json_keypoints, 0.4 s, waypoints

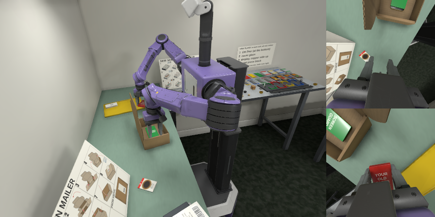R 396 -288 916, 5 6 -100, 85 -53 1, 57. L 377 195 1011, 3 0 -100, -99 -11 -3, 40. Base. Camera 450 881 1555, -15 -85 -51, -97 22 -7
{"right": {"points": [389.6, -295.4, 1035.2, 363.2, -267.2, 915.2, 428.3, -308.3, 916.0]}, "left": {"points": [372.7, 194.5, 1130.7, 347.0, 191.2, 1009.8, 406.5, 197.9, 1011.8]}, "base": [0.0, 0.0, 0.000]}

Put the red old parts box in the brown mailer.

{"right": {"points": [373.5, -131.6, 1037.8, 338.4, -117.0, 918.0, 412.6, -126.3, 918.4]}, "left": {"points": [372.8, 194.7, 1130.5, 347.1, 191.4, 1009.6, 406.6, 198.1, 1011.6]}}
